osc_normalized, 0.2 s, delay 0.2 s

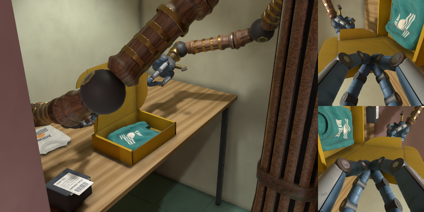R 652 -13 220, -15 94 -31, 66 33 68, 4, tips 0 -12 178, 12 -1 178, 0 11 177, -12 -1 178. L 596 336 219, 15 -94 -31, -73 11 -68, 4, tips 0 13 179, 13 0 179, 0 -11 178, -13 0 180. Base. Camera -461 1039 829, 64 -64 -43, -71 -70 -1

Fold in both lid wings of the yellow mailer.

[-0.013, 0.031, 0.000, 0.000, 0.000, 0.000, 1.00, 0.000, 0.000, 0.000, 0.000, 0.000, 0.000, 0.000, 0.000, 0.000, 0.000, 0.000, 0.000, 0.000, -0.033, 0.000, 0.000, 0.000, 0.000, 0.93, 0.000, 0.000, 0.000, 0.000, 0.000, 0.000, 0.000, 0.000, 0.000, 0.000, 0.000, 0.000, 0.000, 0.000, 0.000]
